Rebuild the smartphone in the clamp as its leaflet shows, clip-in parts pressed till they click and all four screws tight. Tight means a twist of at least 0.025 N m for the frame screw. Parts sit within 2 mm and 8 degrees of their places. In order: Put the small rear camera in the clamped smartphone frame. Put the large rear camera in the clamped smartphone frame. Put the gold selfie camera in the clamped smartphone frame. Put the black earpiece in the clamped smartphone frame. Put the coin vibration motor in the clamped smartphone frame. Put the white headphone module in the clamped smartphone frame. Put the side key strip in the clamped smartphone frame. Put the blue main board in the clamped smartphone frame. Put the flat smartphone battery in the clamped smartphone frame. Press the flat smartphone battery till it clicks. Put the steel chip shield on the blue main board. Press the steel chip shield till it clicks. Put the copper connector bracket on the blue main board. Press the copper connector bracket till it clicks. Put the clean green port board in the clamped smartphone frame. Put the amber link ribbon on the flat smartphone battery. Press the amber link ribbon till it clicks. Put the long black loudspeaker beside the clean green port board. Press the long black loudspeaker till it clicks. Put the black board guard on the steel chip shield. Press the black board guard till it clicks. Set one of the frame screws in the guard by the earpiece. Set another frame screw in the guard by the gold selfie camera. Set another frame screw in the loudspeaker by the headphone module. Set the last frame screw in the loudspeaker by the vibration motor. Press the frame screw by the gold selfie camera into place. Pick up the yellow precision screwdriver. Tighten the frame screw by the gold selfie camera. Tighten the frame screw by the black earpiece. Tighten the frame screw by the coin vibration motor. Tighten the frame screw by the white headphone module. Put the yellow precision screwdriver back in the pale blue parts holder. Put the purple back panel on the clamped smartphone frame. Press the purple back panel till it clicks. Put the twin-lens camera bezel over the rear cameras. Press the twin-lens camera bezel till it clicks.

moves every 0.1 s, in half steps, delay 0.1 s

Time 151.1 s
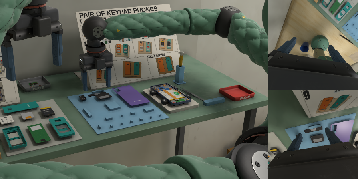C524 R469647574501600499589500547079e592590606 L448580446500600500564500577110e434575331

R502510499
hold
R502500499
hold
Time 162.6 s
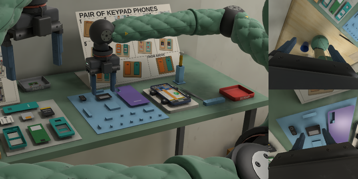C524 R476647565501600500589500545060e595590607 L448580446500600500564500577110e434575331

R502500499
hold
hold
hold
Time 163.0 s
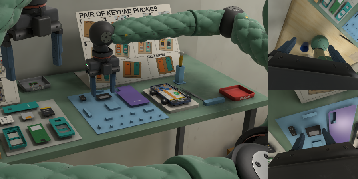C524 R476648565501600500589500545060e595590607 L448580446500600500564500577110e434575331

hold
R504496500
hold
hold
hold
R503498501
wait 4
R503504501
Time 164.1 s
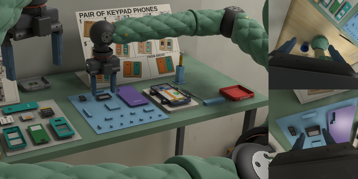C524 R476648565501600500589500545060e595590607 L448580446500600500564500577110e434575331

R503510501
R503512501
R502508499
hold
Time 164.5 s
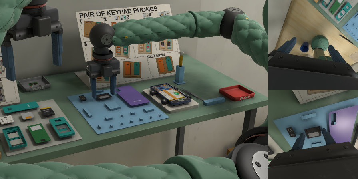C524 R476650566501600500589500545060e595591607 L448580446500600500564500577110e434575331

hold
R504498500500500500489
hold
hold
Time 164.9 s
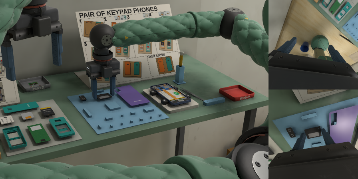C524 R476651566501600500589500545051e595591607 L448580446500600500564500577110e434575331

hold
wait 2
R502486499
R504474500
R517458503
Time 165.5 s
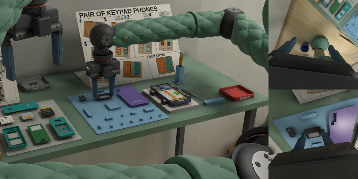C524 R476649565501600500589499545051e595590607 L448580446500600500564500577110e434575331

R535446510
R564452520e553484511
R589474528e580492517
R602486533
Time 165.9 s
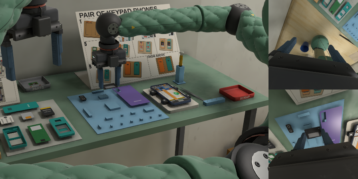C524 R486640568501600500589500545051e609587610 L448580446500600500564500577110e434575331

R604494532
R604498532
R602500531
R602502531e600514503
